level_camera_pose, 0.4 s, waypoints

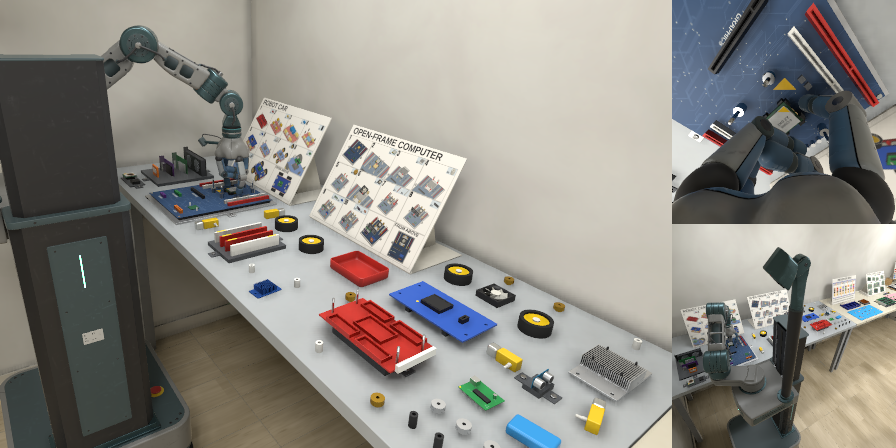R -305 518 1523, 0 100 0, 80 0 60, 0, tips 0 24 126, 40 0 160, 0 -16 93, -40 0 160. Base. Camera 558, 2 39 92, 100 -5 0
R424630631500600500580500560000t500500500i500500500m500500500r500500500 B500500500

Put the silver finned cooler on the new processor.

R424618630t500504496i498500498m500497499r502500498
